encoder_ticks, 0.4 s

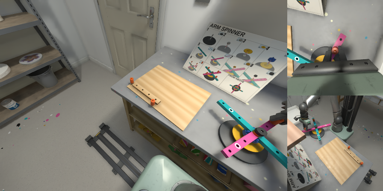R joints -79 -23 -80 112 -21 59 -1, 459 -106 106, 25 6 -97, 12 -99 -3, 20. Torso joints 306. Base. Camera -8 196 491, 49 38 -78, 61 -79 0
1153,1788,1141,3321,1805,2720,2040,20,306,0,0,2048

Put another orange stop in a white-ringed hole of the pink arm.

1145,1789,1129,3330,1803,2708,2041,11,305,0,0,2048
